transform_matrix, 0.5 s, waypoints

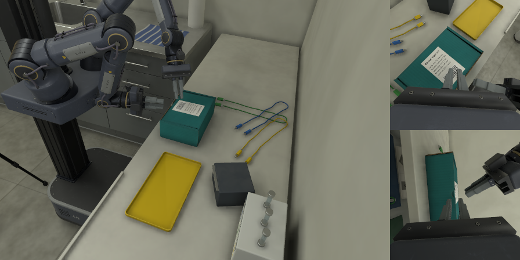R 457 -17 87, 95 31 -8, 7 3 100, 16. L 526 9 129, 32 -48 -82, -83 -55 0, 9. Base. Camera 838 -819 720, -21 73 -66, 95 32 6
right matrix: -0.312 0.073 0.947 0.457 0.950 0.026 0.311 -0.017 -0.002 0.997 -0.078 0.087; gripper: 0.016
left matrix: 0.452 -0.832 0.322 0.526 -0.681 -0.554 -0.478 0.009 0.576 -0.003 -0.817 0.129; gripper: 0.009
base: 0.000 0.000 0.000

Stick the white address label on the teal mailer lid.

right matrix: -0.312 0.136 0.940 0.452 0.950 0.019 0.312 -0.074 0.024 0.991 -0.135 0.144; gripper: 0.047
left matrix: 0.520 -0.770 0.370 0.502 -0.630 -0.638 -0.442 0.087 0.577 -0.003 -0.817 0.178; gripper: 0.053
